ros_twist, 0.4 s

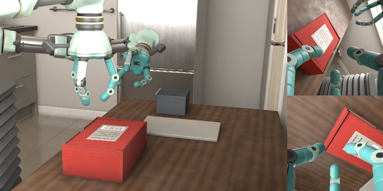R 514 -249 985, 0 0 -100, 25 97 0, 39, tips 0 -27 147, 23 14 147, -24 14 146. L 587 15 971, -25 -91 -34, -9 -33 94, 46, tips 0 31 147, 27 -15 147, -27 -15 147. Base. Camera 629 -1086 1205, 0 97 -25, 100 0 2

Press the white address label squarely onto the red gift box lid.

right_twist: {linear: {x: 0.000, y: 0.000, z: 0.000}, angular: {x: 0.00, y: 0.00, z: 0.00}}
right_gripper: {position: 0.039}
right_thumb: {thumb_x: 0.000, thumb_y: 0.000, thumb_z: 0.000}
right_index: {index_x: 0.000, index_y: 0.000, index_z: 0.000}
right_middle: {middle_x: 0.000, middle_y: 0.000, middle_z: 0.000}
left_twist: {linear: {x: -0.003, y: 0.002, z: 0.002}, angular: {x: 0.00, y: 0.00, z: 0.00}}
left_gripper: {position: 0.046}
left_thumb: {thumb_x: 0.000, thumb_y: 0.000, thumb_z: 0.000}
left_index: {index_x: 0.000, index_y: 0.000, index_z: 0.000}
left_middle: {middle_x: 0.000, middle_y: 0.000, middle_z: 0.000}
cmd_vel: {linear: {x: 0.000, y: 0.000}, angular: {z: 0.000}}
